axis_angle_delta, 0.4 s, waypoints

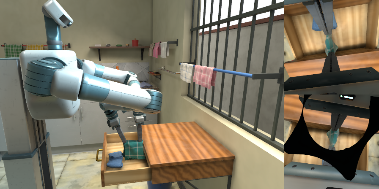R 361 126 840, 36 0 -93, -1 -100 0, 3. L 460 125 841, 5 0 -100, 0 100 0, 2. Base. Camera 307 -906 1372, 16 96 -23, 99 -16 -1

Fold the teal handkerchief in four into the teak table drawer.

right position: -0.1 -3.8 -2.2; rotation: -0.05 0.99 -0.10 0.5; gripper: 0.6
left position: 0.0 -3.8 -2.2; rotation: -0.08 0.99 0.07 0.4; gripper: 0.0
base: 0.0 0.0 0.0
